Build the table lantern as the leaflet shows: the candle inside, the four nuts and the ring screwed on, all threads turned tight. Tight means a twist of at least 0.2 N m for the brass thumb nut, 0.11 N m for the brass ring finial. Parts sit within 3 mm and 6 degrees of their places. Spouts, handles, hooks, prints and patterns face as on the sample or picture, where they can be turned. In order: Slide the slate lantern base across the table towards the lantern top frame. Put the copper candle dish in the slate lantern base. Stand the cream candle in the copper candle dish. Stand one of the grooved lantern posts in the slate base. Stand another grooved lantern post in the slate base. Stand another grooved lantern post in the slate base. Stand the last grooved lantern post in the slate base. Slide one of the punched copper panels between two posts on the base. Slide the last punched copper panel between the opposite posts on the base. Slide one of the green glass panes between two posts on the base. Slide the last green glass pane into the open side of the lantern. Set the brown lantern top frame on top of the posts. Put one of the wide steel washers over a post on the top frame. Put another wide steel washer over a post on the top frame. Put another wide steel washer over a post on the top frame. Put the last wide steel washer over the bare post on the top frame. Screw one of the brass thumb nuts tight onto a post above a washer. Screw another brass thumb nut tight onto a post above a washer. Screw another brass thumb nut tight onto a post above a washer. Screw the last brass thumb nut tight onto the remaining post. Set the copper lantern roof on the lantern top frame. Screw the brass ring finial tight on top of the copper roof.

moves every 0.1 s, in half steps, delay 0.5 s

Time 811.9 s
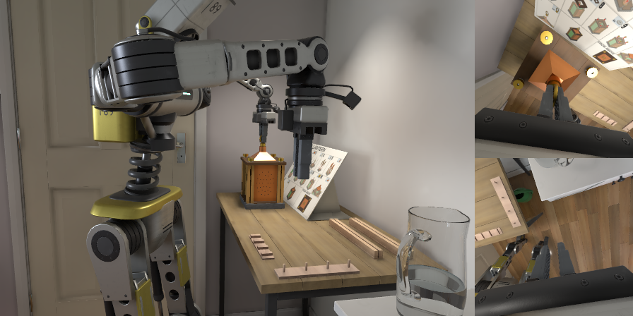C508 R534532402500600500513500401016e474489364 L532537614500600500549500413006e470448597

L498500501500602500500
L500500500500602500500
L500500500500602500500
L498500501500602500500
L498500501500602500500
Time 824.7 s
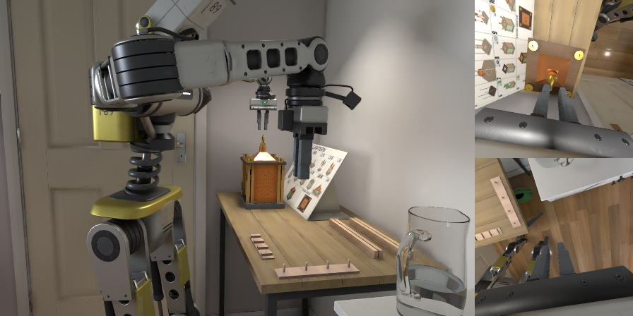C508 R534532402500600500513500401016e474489364 L530522613500600500401500490017e460458603

L492498491
hold
L500500500
hold
hold
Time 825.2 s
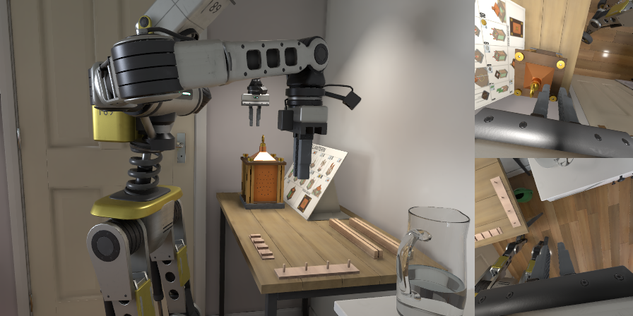C508 R533532402500600500513500401016e474489364 L521518602500600500401500490017e450454598

hold
hold
hold
hold
hold
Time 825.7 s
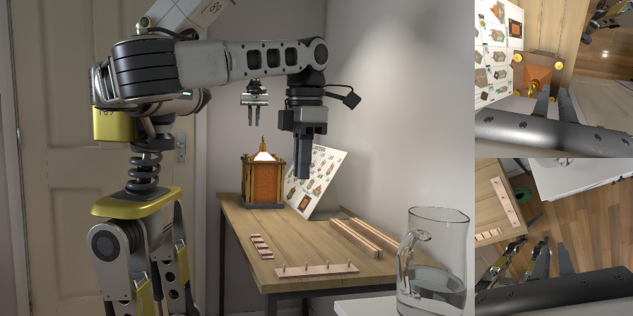C508 R534532402500600500513500401016e474489364 L521518601500600500401500490017e449454598

hold
hold
hold
hold
hold
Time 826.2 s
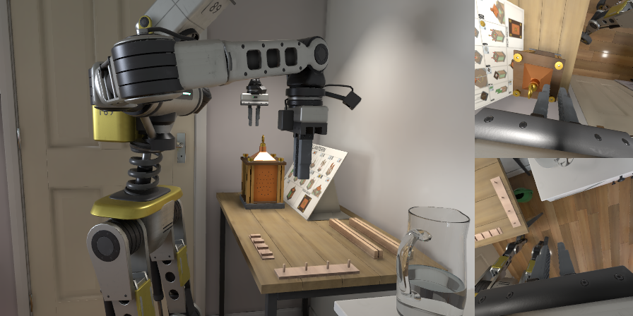C508 R534532402500600500513500401016e474489364 L521518601500600500401500490017e449454598

done
